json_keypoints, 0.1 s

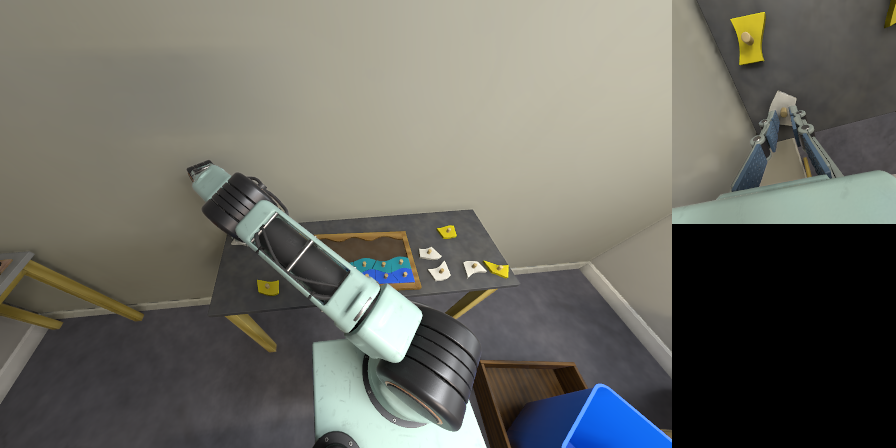R 539 443 44, 0 -1 -100, -100 3 0, 21. Base. Camera -5 128 741, 62 -6 -78, -10 -99 0
{"arm": {"points": [539.8, 443.8, 164.5, 559.9, 442.1, 44.4, 518.9, 443.5, 44.6]}, "base": [0.0, 0.0, 0.000]}

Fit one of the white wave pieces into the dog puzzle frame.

{"arm": {"points": [539.5, 443.5, 160.5, 560.1, 442.1, 40.5, 518.8, 443.5, 40.5]}, "base": [-0.2, -0.1, 0.000]}
